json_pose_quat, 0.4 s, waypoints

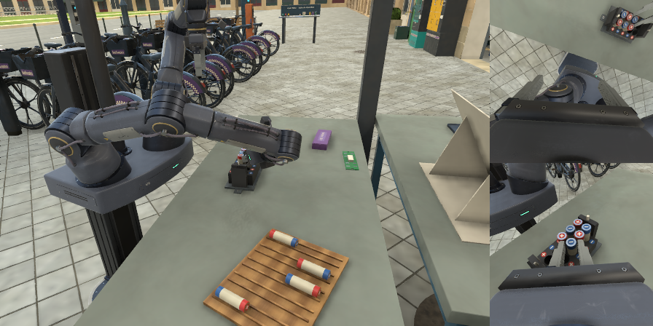R 455 114 78, -75 43 -50, 50 87 0, 24. L 200 241 323, 0 -1 -100, 48 -88 1, 110. Base. Camera 895 -699 529, -44 78 -45, 88 47 -4
{"right": {"position": [0.455, 0.114, 0.078], "rotation": [0.483, -0.225, -0.837, -0.128], "gripper": 0.024}, "left": {"position": [0.200, 0.241, 0.323], "rotation": [0.003, 0.969, 0.247, 0.000], "gripper": 0.110}, "base": [0.000, 0.000, 0.000]}

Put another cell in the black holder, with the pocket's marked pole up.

{"right": {"position": [0.463, 0.104, 0.103], "rotation": [0.470, -0.222, -0.845, -0.125]}, "left": {"position": [0.201, 0.242, 0.323]}}
